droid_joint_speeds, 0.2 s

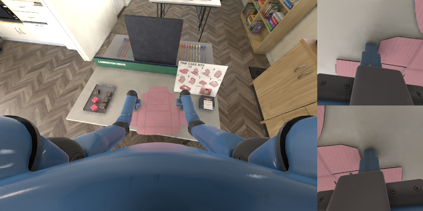R joints -2 20 55 0 -76 1, 536 -204 12, 0 0 -100, 1 -100 0, 0. L joints -2 19 57 0 -76 2, 532 204 12, 0 0 -100, 1 -100 0, 0. Torso joints 774. Base. Head 0 63. Camera 90 0 920, 46 0 -89, 0 -100 0

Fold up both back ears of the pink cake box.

[-0.09, -0.02, 0.06, 0.00, -0.02, 0.09, 1.00, -0.06, -0.01, 0.02, 0.00, -0.01, 0.06, 1.00, 0.000, 0.000, 0.000, 0.00, 0.00, 0.00]
